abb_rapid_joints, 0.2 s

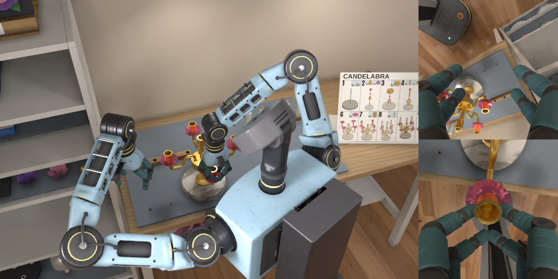R joints 152 12 -133 123 142 -52 173, 336 -51 215, 2 -2 -100, -26 -96 1, 22, tips 19 -19 130, 19 19 131, -19 5 126, -19 -5 126. L joints 125 62 -91 115 -61 104 93, 383 221 359, 6 -9 -99, 81 58 0, 65, tips 18 40 131, 19 -41 131, -19 -40 131, -19 40 131. Torso joints 647. Base. Camera -411 583 1285, 57 -46 -68, -65 -76 -3
T_ROB_R: MoveAbsJ [152.4,12.0,-132.6,123.1,141.7,-51.9,172.8], vmax, fine, tool0;
T_ROB_R: g_MoveTo 22.3;
T_ROB_R: Set_thumb [18.9,-19.5,130.1];
T_ROB_R: Set_index [18.6,19.0,130.7];
T_ROB_R: Set_middle [-18.6,5.0,126.3];
T_ROB_R: Set_ring [-18.6,-5.3,126.0];
T_ROB_L: MoveAbsJ [124.9,61.9,-90.5,114.6,-61.5,103.7,93.3], vmax, fine, tool0;
T_ROB_L: g_MoveTo 64.8;
T_ROB_L: Set_thumb [18.4,40.5,130.8];
T_ROB_L: Set_index [18.6,-40.6,131.1];
T_ROB_L: Set_middle [-18.6,-40.5,131.2];
T_ROB_L: Set_ring [-18.6,40.2,131.1];
Set_torso [646.9];
Set_base [0.0,0.0,0.0];

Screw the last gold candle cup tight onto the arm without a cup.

T_ROB_R: MoveAbsJ [152.2,12.0,-132.7,123.1,141.5,-51.9,172.5], vmax, fine, tool0;
T_ROB_R: g_MoveTo 7.3;
T_ROB_R: Set_thumb [18.9,-5.9,125.1];
T_ROB_R: Set_index [18.1,-2.0,120.7];
T_ROB_R: Set_middle [-18.6,-7.0,119.3];
T_ROB_R: Set_ring [-18.6,6.7,119.0];
T_ROB_L: MoveAbsJ [124.9,61.8,-90.5,114.6,-61.5,103.7,93.3], vmax, fine, tool0;
T_ROB_L: g_MoveTo 65.5;
T_ROB_L: Set_thumb [18.8,40.9,130.7];
T_ROB_L: Set_index [18.6,-41.4,131.1];
T_ROB_L: Set_middle [-18.6,-40.2,131.2];
T_ROB_L: Set_ring [-18.6,39.9,131.1];
